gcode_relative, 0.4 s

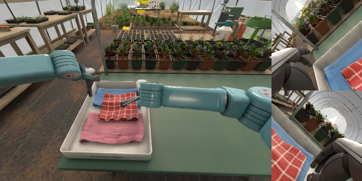R 614 -23 68, 30 1 -95, 95 5 30, 12, tips 15 33 124, 21 61 125, 5 61 125. L 643 205 101, 10 3 -99, -99 -4 -10, 96, tips 11 -5 126, 26 -139 103, 4 -112 125. Base. Head 0 40. Camera 207 0 448, 77 0 -64, 0 -100 0

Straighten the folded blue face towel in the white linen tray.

T1 G91 G1 X0.5 Y0.8 Z-1.9 A0.1 B-0.6 C-2.4 S12.4
